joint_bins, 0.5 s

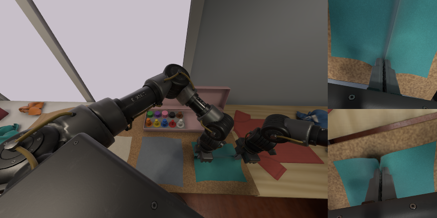R joints 93 22 -124 99 -57 -2 -134, 507 -199 843, 0 0 -100, -88 -48 0, 2. L joints 89 -7 -116 98 -65 -5 133, 408 -20 843, 0 0 -100, -88 -48 0, 2. Torso joints 765. Base. Head 30 47. Camera 119 40 1461, 59 34 -73, 50 -87 0

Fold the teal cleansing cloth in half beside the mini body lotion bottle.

150 133 137 145 113 142 138 0 151 132 144 146 118 146 142 11 128 128 128 128 128 128
